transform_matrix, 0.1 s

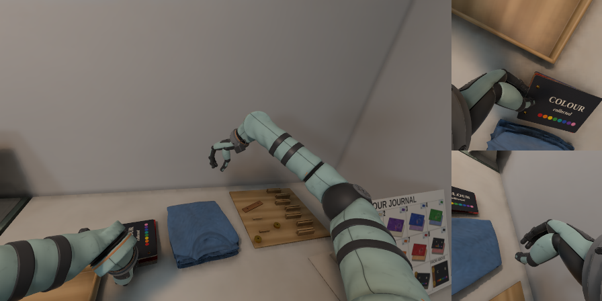R 626 -449 211, 0 0 -100, 96 29 0, 19, tips 13 24 104, 18 55 106, 3 54 105. L 574 -156 32, 66 -56 -50, 42 -29 86, 0, tips 12 -33 104, 17 -44 105, 7 -43 105. Base. Head -40 15. Camera 194 -63 547, 66 -62 -43, -63 -77 15
right matrix: -0.288 0.958 0.000 0.626 0.958 0.288 0.000 -0.449 0.000 0.000 -1.000 0.211; gripper: 0.019; thumb: 0.013 0.024 0.104; index: 0.018 0.055 0.106; middle: 0.003 0.054 0.105
left matrix: 0.627 0.418 0.657 0.574 0.777 -0.285 -0.560 -0.156 -0.047 0.862 -0.504 0.032; gripper: 0.000; thumb: 0.012 -0.033 0.104; index: 0.017 -0.044 0.105; middle: 0.007 -0.043 0.105
base: 0.000 0.000 0.000
head: -0.699 0.262

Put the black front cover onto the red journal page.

right matrix: -0.288 0.958 0.000 0.627 0.958 0.288 0.000 -0.449 0.000 0.000 -1.000 0.211; index: 0.018 0.055 0.105
left matrix: 0.627 0.420 0.657 0.574 0.778 -0.286 -0.559 -0.156 -0.047 0.862 -0.506 0.030; thumb: 0.012 -0.049 0.097; index: 0.017 -0.037 0.102; middle: 0.005 -0.032 0.098
head: -0.697 0.262
